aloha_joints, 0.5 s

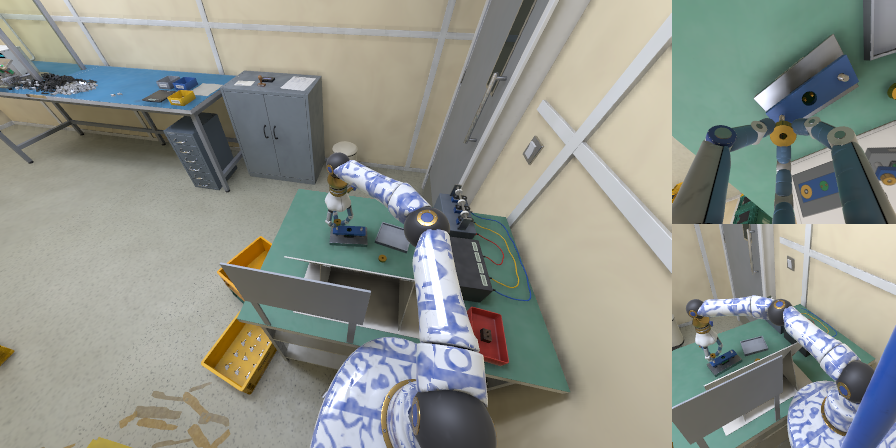R joints 0 78 77 56 -73 86 -156, 607 280 99, -1 0 -100, -86 -51 1, 23, tips 0 -20 146, 16 9 146, -17 10 146. Torso joints 595. Base. Head 11 49. Camera 17 167 767, 65 13 -75, 20 -98 0
[-0.004, 1.370, 1.338, 0.977, -1.265, 1.498, -2.726, 0.16, 0.000, -0.020, 0.146, 0.016, 0.009, 0.146, -0.017, 0.010, 0.146, 0.595, 0.000, 0.000, 0.000, 0.200, 0.849]

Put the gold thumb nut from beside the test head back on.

[-0.007, 1.384, 1.326, 0.980, -1.276, 1.473, -2.745, 0.06, 0.000, -0.008, 0.141, 0.000, 0.000, 0.137, -0.001, 0.001, 0.137, 0.595, 0.000, 0.000, 0.000, 0.199, 0.849]
